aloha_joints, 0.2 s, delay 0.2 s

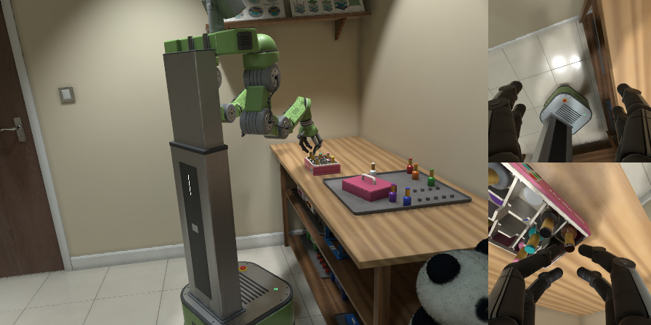R joints -22 -23 82 46 29 -103 -48, 538 -27 94, 33 8 -94, -21 98 1, 24, tips 19 -20 147, 18 20 147, -18 18 146, -18 -18 146. L joints 20 -17 88 41 121 147 -131, 474 342 146, 0 0 -100, 62 -79 0, 126, tips 18 74 147, 18 -74 147, -18 -74 147, -18 74 147. Torso joints 660. Base. Camera -867 -1296 581, 58 77 -27, 78 -62 -8
[0.353, -0.298, 1.541, 0.721, 2.104, 2.569, -2.295, 1.00, 0.018, 0.074, 0.147, 0.018, -0.074, 0.147, -0.018, -0.074, 0.147, -0.018, 0.074, 0.147, -0.379, -0.397, 1.429, 0.803, 0.514, -1.794, -0.844, 0.19, 0.019, -0.020, 0.147, 0.018, 0.020, 0.147, -0.018, 0.018, 0.146, -0.018, -0.018, 0.146, 0.660, 0.000, 0.000, 0.000]

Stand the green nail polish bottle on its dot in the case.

[0.353, -0.297, 1.540, 0.720, 2.104, 2.568, -2.294, 1.00, 0.018, 0.074, 0.147, 0.018, -0.074, 0.147, -0.018, -0.074, 0.147, -0.018, 0.074, 0.147, -0.239, -0.443, 1.524, 0.829, 0.576, -1.898, -0.835, 0.18, 0.019, -0.020, 0.147, 0.018, 0.020, 0.147, -0.018, 0.019, 0.146, -0.018, -0.019, 0.146, 0.660, 0.000, 0.000, 0.000]
